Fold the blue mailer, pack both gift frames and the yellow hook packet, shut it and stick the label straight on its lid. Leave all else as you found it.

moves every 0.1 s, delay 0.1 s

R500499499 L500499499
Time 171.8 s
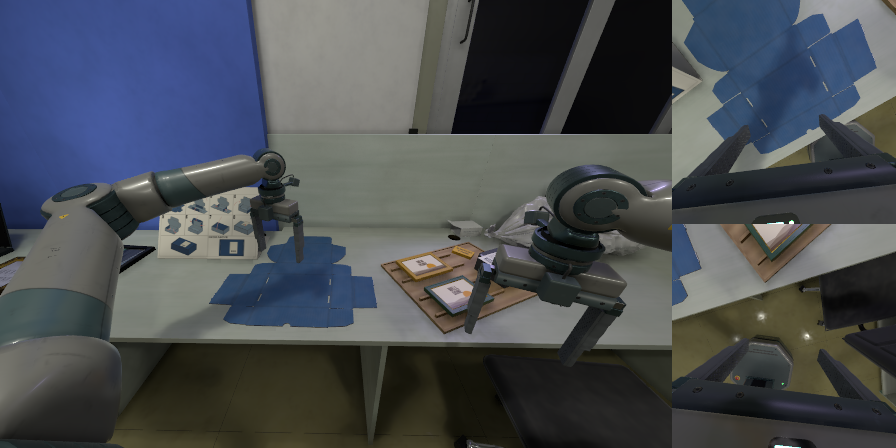C526 R576590314500600500590500457128e641534261 L457595390500600500590500457128e387541342 E525526

R501497499 L500496499
R501491499e500493501 L500490499e502492501
R500482498e500484500 L501481498e502483501
R500473498e500477501 L501473498e503477502
R500469498e499474501 L501469498e503474502
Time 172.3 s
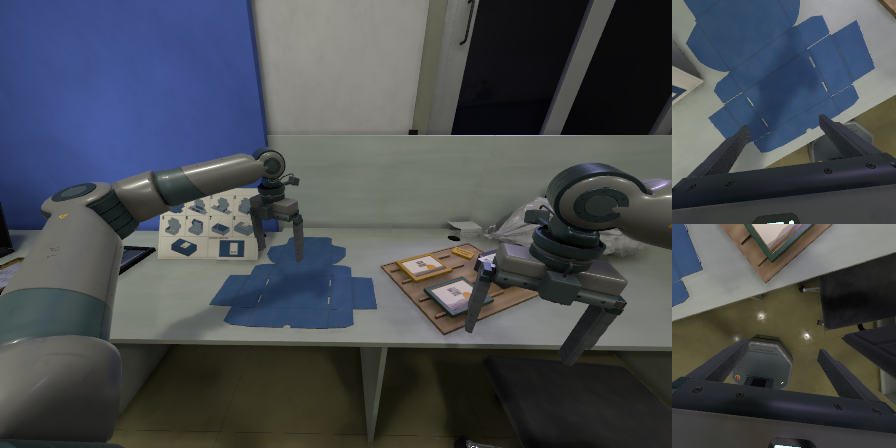C526 R576589314500600500590500457128e641534261 L456595390500600500590500457128e387541342 E525526

R500471499e500475501 L500471499e503474502
R500472499e500475501 L500472499e502474501
R500474499e500476501 L500473499e502474501
R501474499e500476501 L501473498e502475501
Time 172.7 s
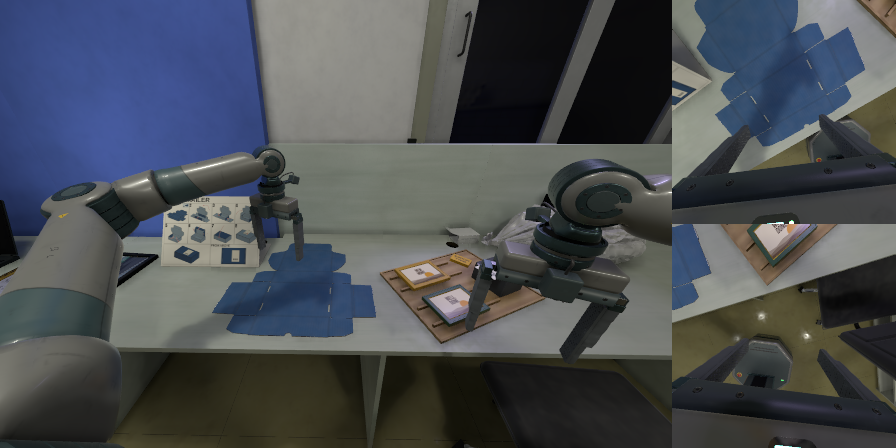C526 R576588314500600500590500457128e641532261 L456594390500600500590500457128e387539342 E525526

R501475498e500476501 L501474498e502475502
R501479498e501478501 L501478498e502476502
R500486498e501485501 L500486499e501482501
R500494499e500492501
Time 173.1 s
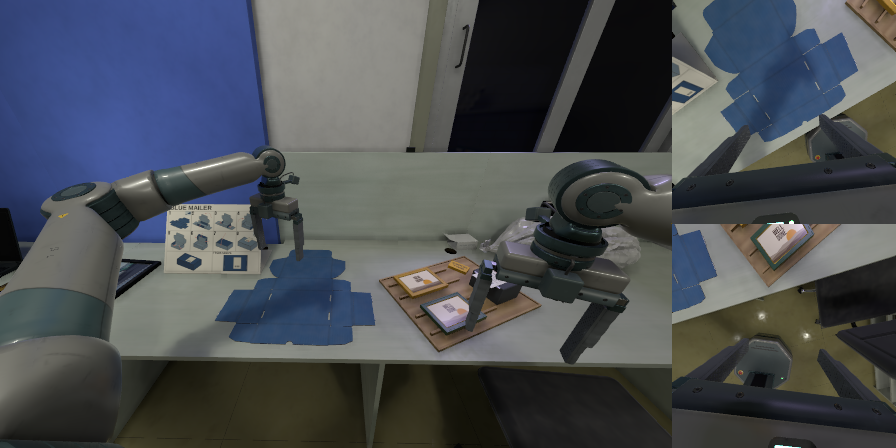C526 R576588314500600500590500457128e641532261 L457594389500600500590500457128e387539342 E525526

Re500499501 L500498499
hold
hold
hold
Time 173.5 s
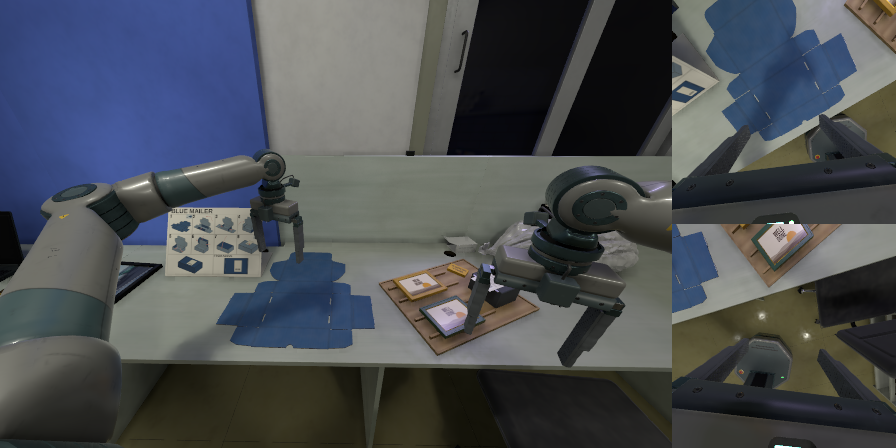C526 R576590314500600500590500457128e641534261 L456596390500600500590500457128e387541342 E525526

B501500501
B505499508
B512498521
B520497535
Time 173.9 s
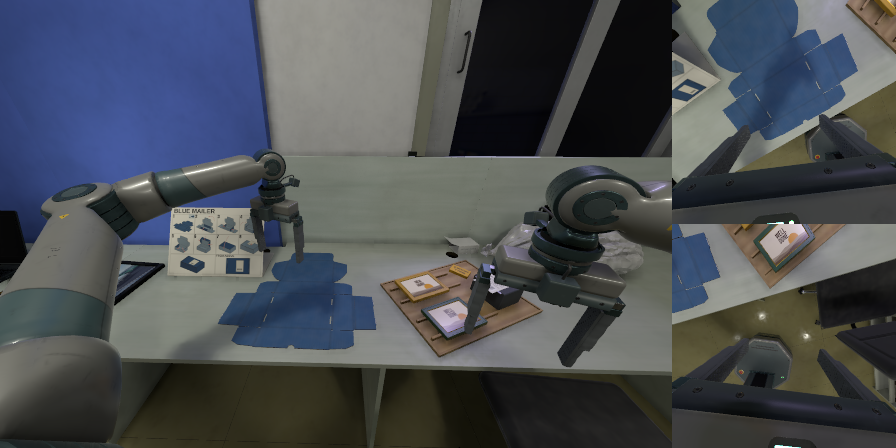C526 R576590314500600500590500457128e642535260 L457595390500600500590500457128e388541343 E525526

B527497547
B534496557
B538496565
B541495571
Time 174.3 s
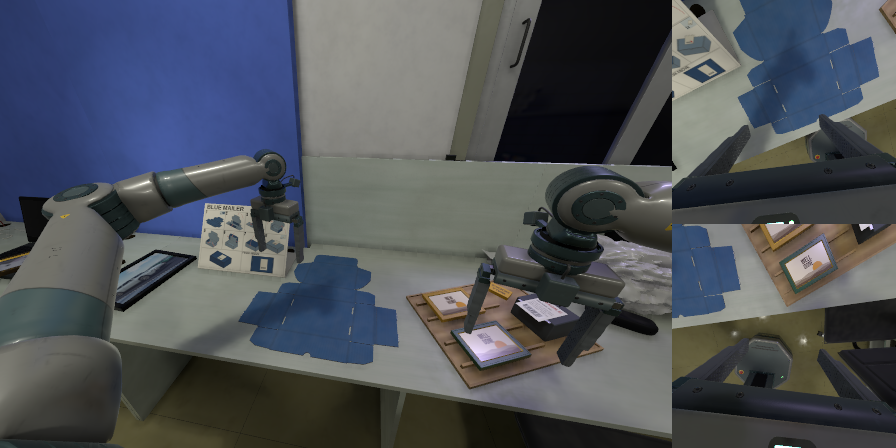C526 R576590314500600500590500457128e641535256 L457596390500600500590500457128e389541343 E525526

B542495573
B542496573
R500499498 B540496570
B537496564
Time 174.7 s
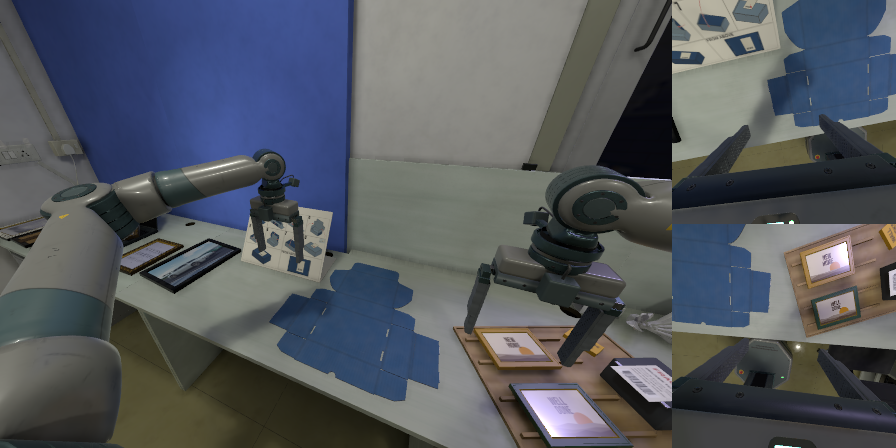C526 R576590314500600500590500457128e641534255 L456595390500600500590500457128e389541343 E525526

B532496555
B526497544
B518498532
B510499519
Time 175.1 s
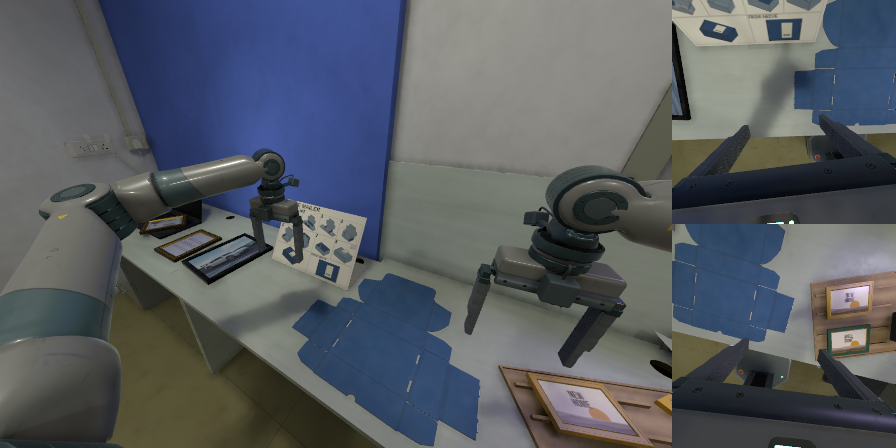C526 R576590313500600499590500457128e641534257 L456596389500600500590500457128e387541341 E525526

hold
hold
hold
hold
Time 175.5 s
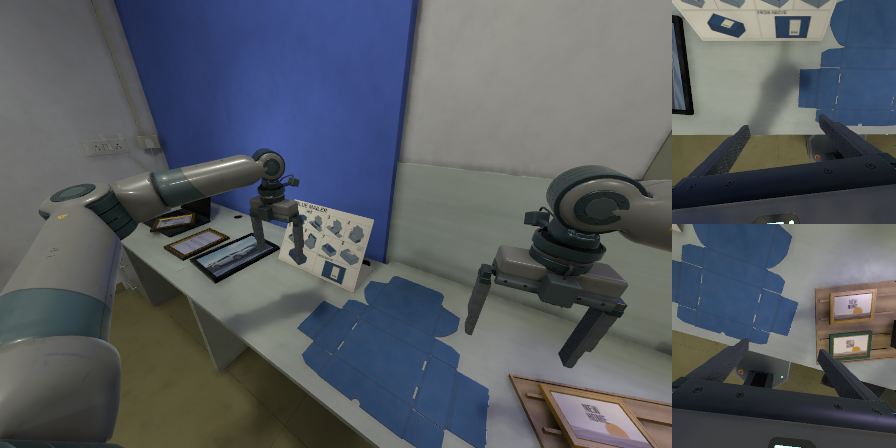C526 R576590313500600500590500457128e642534261 L456595389500600500590500457128e387541342 E525526

hold
hold
hold
hold
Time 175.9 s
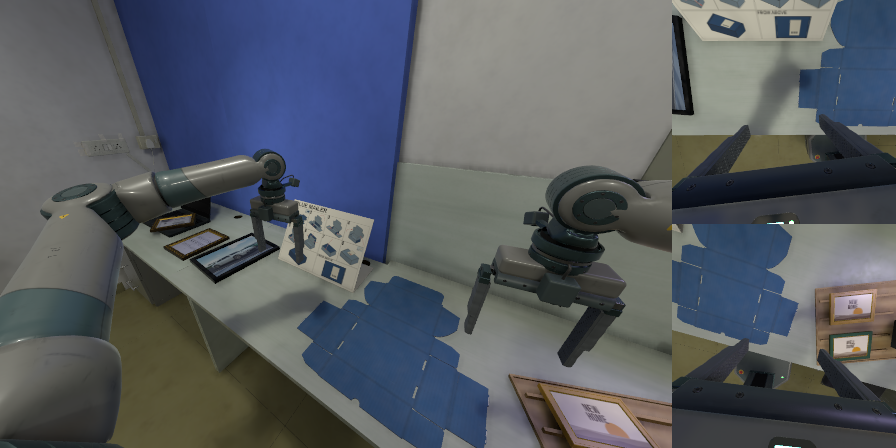C526 R576590313500600500590500457128e641534261 L456596389500600500590500457128e387541342 E525526

E495502
E475511
E443525
E410539
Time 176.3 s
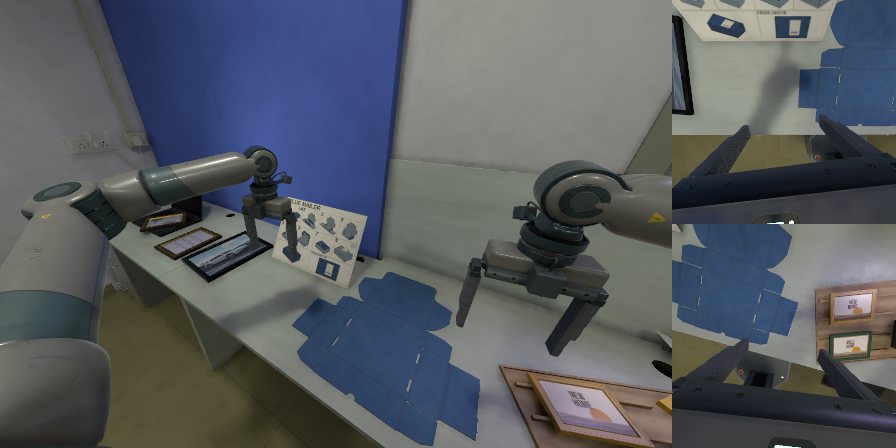C527 R573590316500600500592500460128e640534265 L452595388500600500592500460128e383541339 E524527

E386549
E377553
L501499499 E385550
E409540
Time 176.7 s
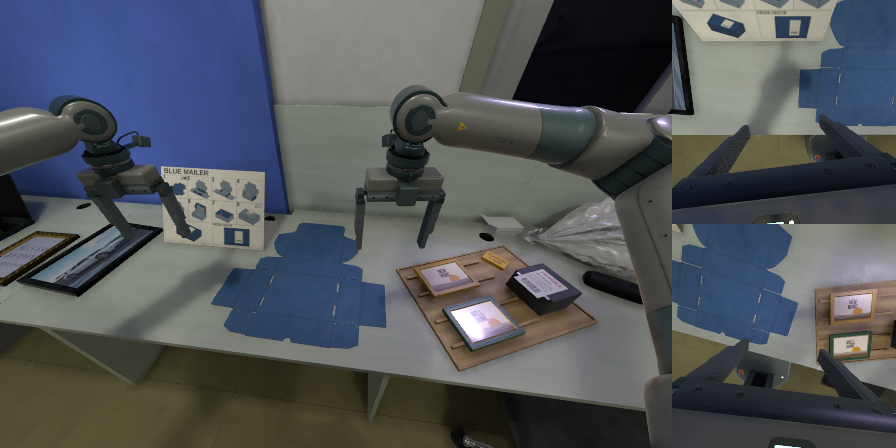C539 R521585343500600500600500509128e604529330 L379590348500600500600500509128e343536271 E495539

E443525
hold
hold
hold
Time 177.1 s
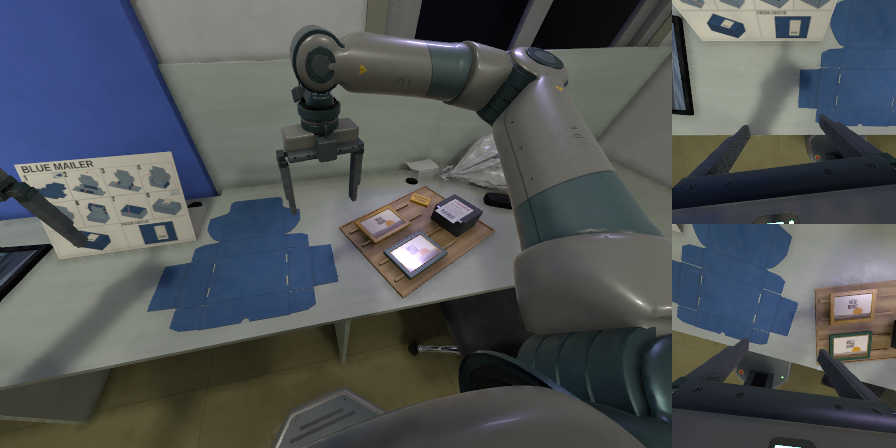C546 R491582346500600500594500534128e574527355 L353588315500600500594500534128e337533232 E480546

hold
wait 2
R491515511500502501494 L514511516500502500494
R481531523500504501487 L527524534500503499488
R473543532499505502500 L536535548500505498500
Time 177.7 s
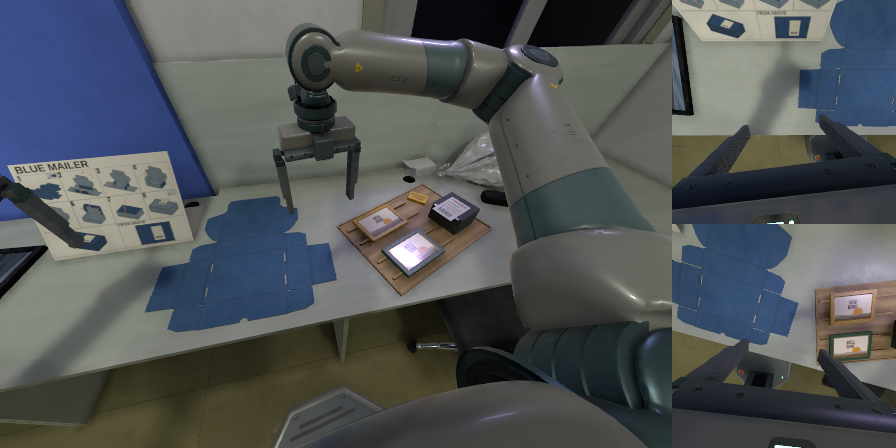C546 R489583347500600500594500534126e573527356 L353588316500600500594500534122e337533233 E480546

R472545535499505502494 L538537551501505498494
R472545533500505503500 L538537550501505498500e517510551
R472544531501505503494 L538535548502505499494
R472544531501505503500 L538535548502505499500
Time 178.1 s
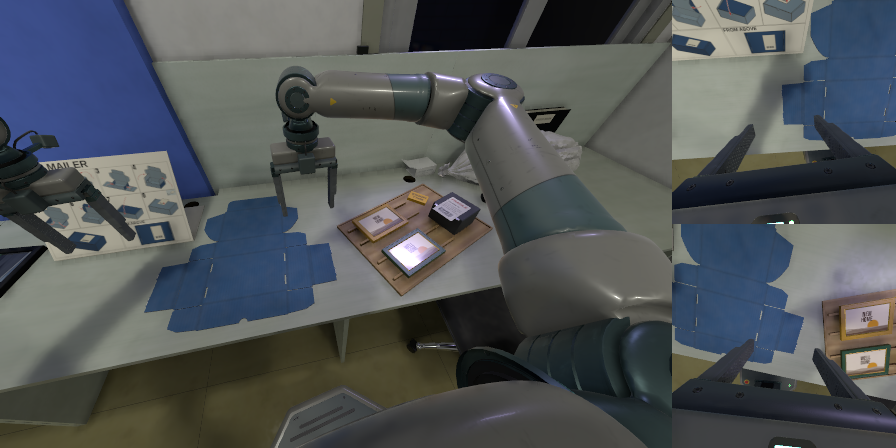C546 R481597357499600498596502529109e565538358 L364600330502600500596498529110e342537250 E480546

R473545531501505502495 L538536548502505499495
R474547530500505502500e474528503 L536539546501504498500
R476548527501504502500e475526501 L533542541501504498497
R481551520501503502500 L527547533501503499500
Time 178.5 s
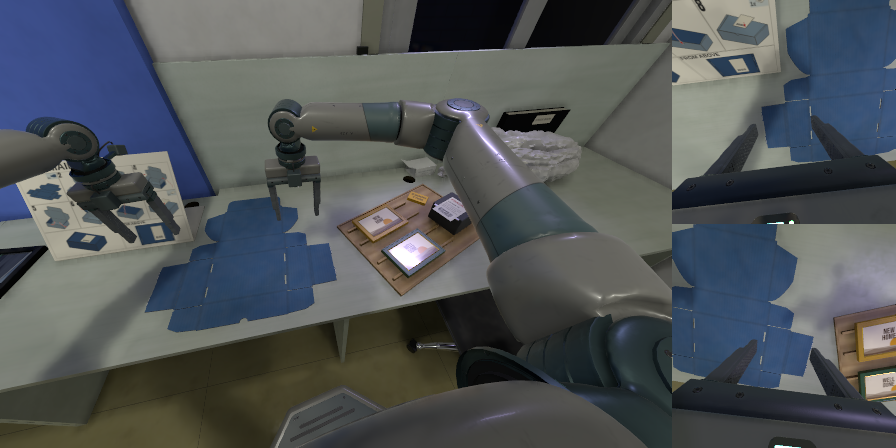C546 R469616369496600498597504522098e557548360 L379616350504600500597496522099e350543268 E480546

R486554513501502502500 L521553524501503499500e520531529
R491557507e491522498 L514558516e516531521
R494558502501501501497e490535497 L510561508e513533514
R497548500501500501497 L506552503e509530508
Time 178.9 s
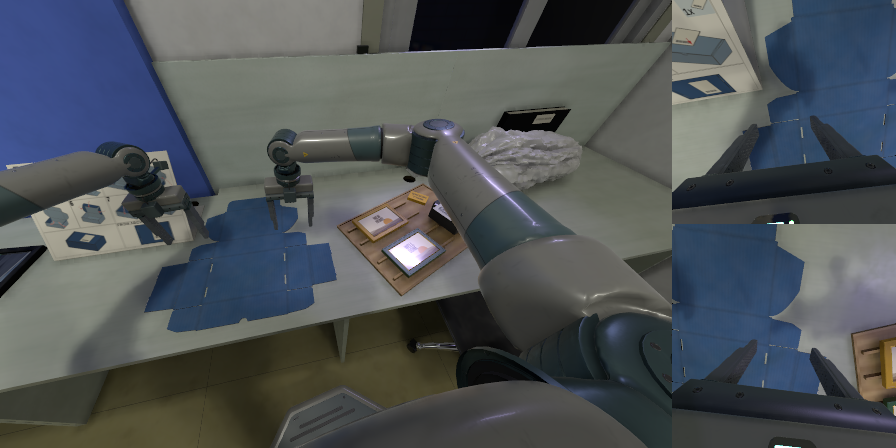C546 R464632375495600498598506519098e550557360 L386631359506600500598494519096e358552279 E480546

R498535498 L503537500e507522507
R500522500 L501523500
R501516499 L501516499
R501509499 L501509499
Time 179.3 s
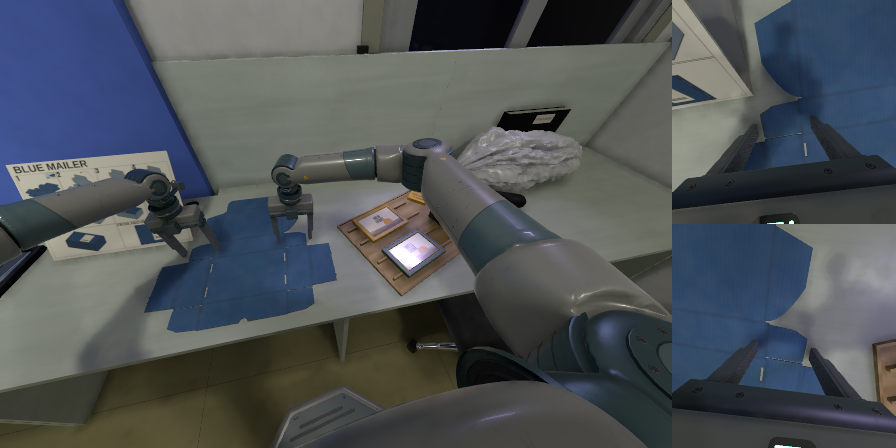C546 R462649375494600499598506519095e549566359 L388649361506600500598494519096e360560281 E480546

R500506499
L501504499500500500500
L501504499
hold
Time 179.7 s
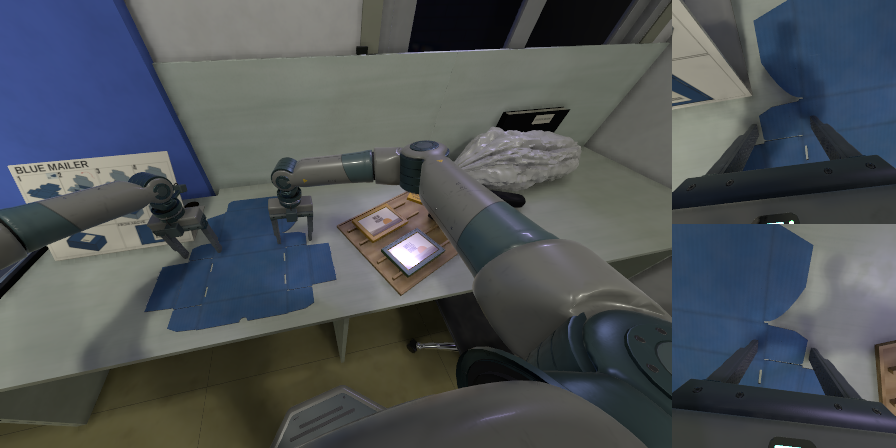C546 R462651376495600499598505519095e547567359 L388651362505600501598495519096e360561282 E480546

hold
R498504498 L504503499
R495503497 L507502499
R493503496 L509501499
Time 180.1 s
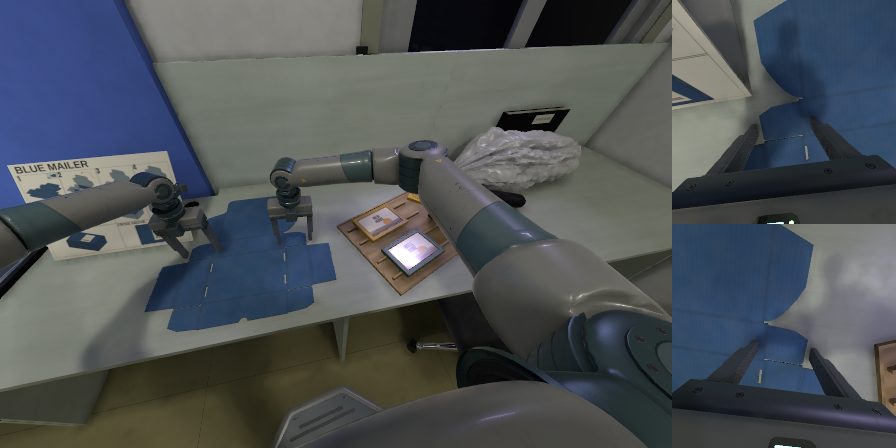C546 R462651376496600499598504519095e547567359 L388651362504600501598496519096e360561283 E480546

R492502497 L512501501
R497502504499501503500 L515501509
R505502513 L518501518500501498500
R512503522500501502500 L521502526
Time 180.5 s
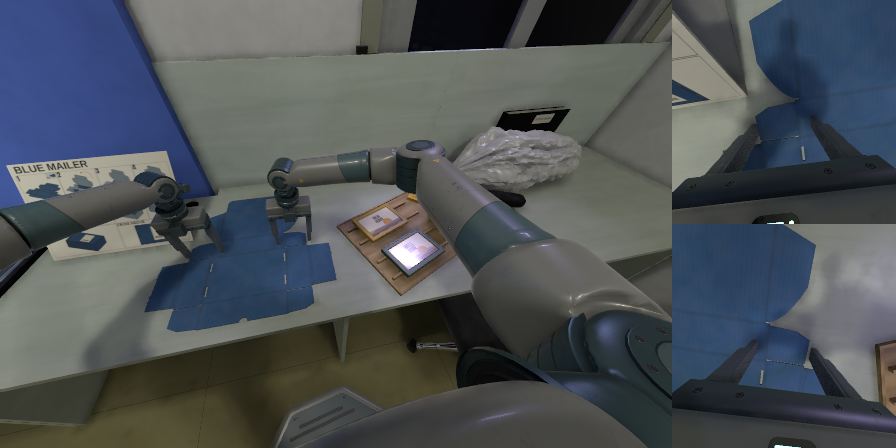C546 R461651376497600499598503519096e545567359 L390651362504600501598496519097e362561284 E480546

R516502526 L523501528501502498500
R512498519 L520497521501502498500
R506492510 L516491512
R498484502500500504500 L512483504501501497500
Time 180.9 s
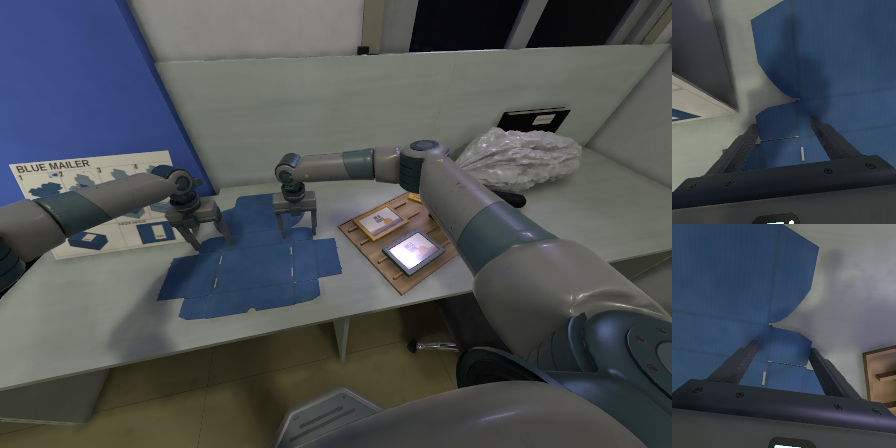C546 R466651383497600499598503517095e548567359 L395651370503600500598497518097e370562291 E480546

R493476497500500505500 L510476500502501495500
R489471495499500508500 L512472499502501492500e496489497
R486471495498499511500 L515471501502500489500e496492497
R483471495497499515500 L518471503503500485500
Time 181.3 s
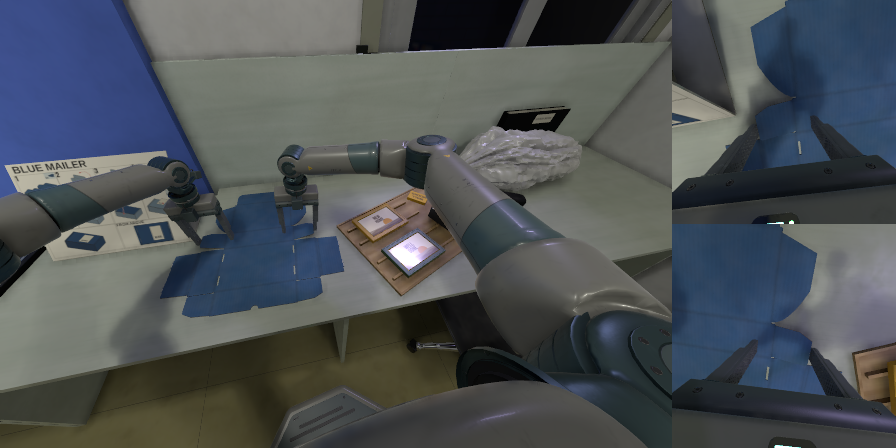C546 R466645383494600499598506517096e551564359 L397645371506600501598494517097e368559290 E480546

R480472495496499519500 L521472503503500481500
R476473494496500522500 L524473503504500478500
R474475494496500524500 L526476504504500476500
R472481493495500525500 L528481504504500476500
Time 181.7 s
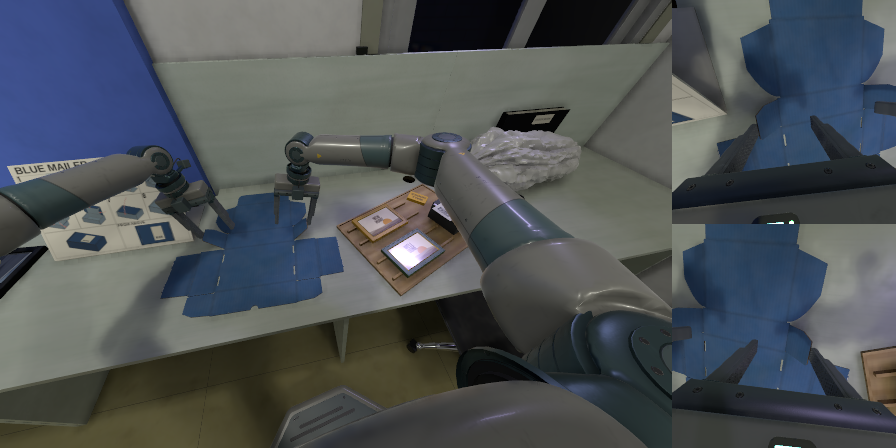C546 R461636383479598496596521517096e558563360 L401635372521598504596478517097e365558287 E480546

R471486493495500524488 L529486504504500476488
R473496494496500521500 L528495504504500479500
R475506494497500517478 L525506504503500483472
R481519495498500511500 L521520503502500489500e505523500
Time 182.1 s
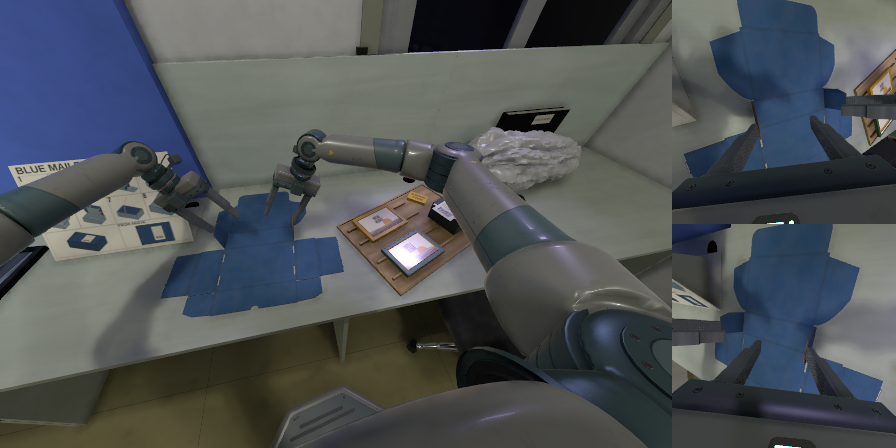C546 R451627381452587492586549515083e564568359 L411627374548587509586451515095e362563285 E480546

R484527497498500506489 L518533502501501494460e508523502
R490530497 L512530501e509519504
R496531497500500501500 L507530499501500499500e508519502
R496528497 L505528499
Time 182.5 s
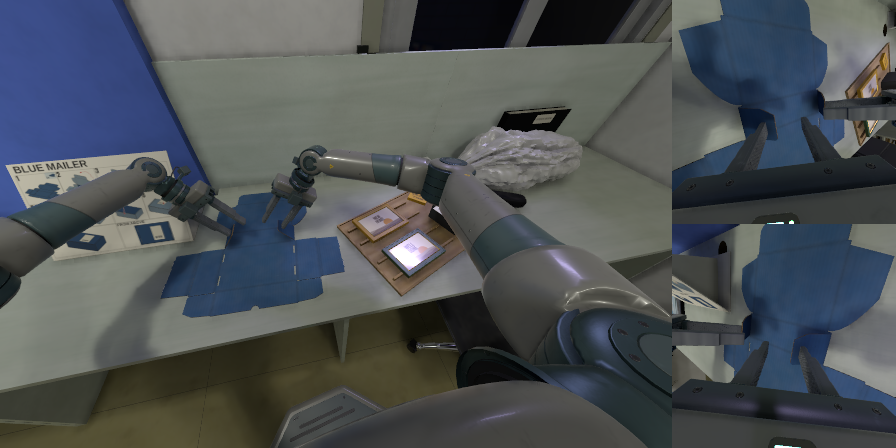C546 R446636380444582489581557514056e563577356 L418636374556582509581443514056e365570284 E480546

R494523497 L507523500
R495510499501500498500 L505510500500500502500
R500496499501500495503 L501496499499500505504
R510485501502500486500 L491484497498500514500
